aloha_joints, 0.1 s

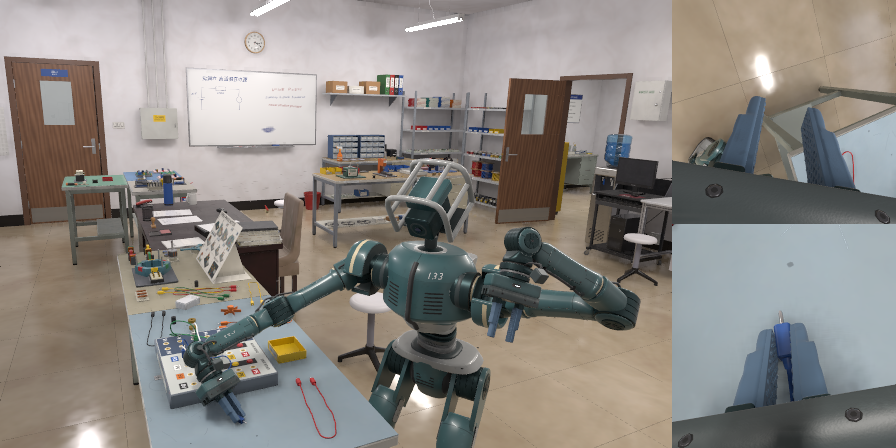R joints 56 36 -42 39 -76 92 -100, 563 -294 17, -1 77 -63, 100 1 0, 12. L joints 131 73 -87 116 -78 104 -102, 389 330 376, 44 0 -90, 50 -83 25, 30. Torso joints 351. Base. Camera 1411 594 846, -80 -55 -23, -57 82 2
[2.281, 1.278, -1.511, 2.024, -1.364, 1.806, -1.778, 0.27, 0.975, 0.634, -0.739, 0.675, -1.327, 1.602, -1.739, 0.11, 0.351, 0.000, 0.000, 0.000]

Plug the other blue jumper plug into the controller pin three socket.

[2.282, 1.277, -1.511, 2.024, -1.364, 1.807, -1.778, 0.27, 0.974, 0.686, -0.724, 0.790, -1.305, 1.609, -1.623, 0.00, 0.351, 0.000, 0.000, 0.000]
